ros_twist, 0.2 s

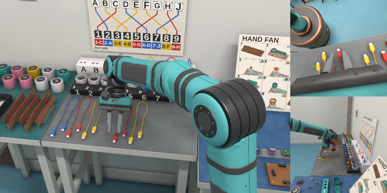R 672 74 845, -38 28 -88, 60 80 0, 24. Base. Camera -111 387 1607, 70 -39 -59, -49 -87 0

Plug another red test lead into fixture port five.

twist: {linear: {x: 0.000, y: -0.001, z: -0.073}, angular: {x: 0.00, y: 0.00, z: 0.00}}
gripper: {position: 0.024}
cmd_vel: {linear: {x: 0.000, y: 0.000}, angular: {z: 0.00}}
